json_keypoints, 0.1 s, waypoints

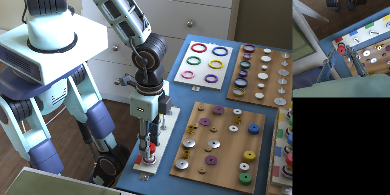R 450 -63 79, 1 0 -100, -20 98 0, 40. Base. Camera 949 -699 873, -49 61 -62, 78 63 0
{"arm": {"points": [449.7, -62.9, 199.3, 456.6, -92.6, 79.4, 444.4, -33.9, 79.2]}, "base": [0.0, 0.0, 0.000]}

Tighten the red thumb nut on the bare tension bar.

{"arm": {"points": [449.9, -63.1, 199.3, 457.6, -82.6, 79.4, 443.8, -44.0, 79.2]}}
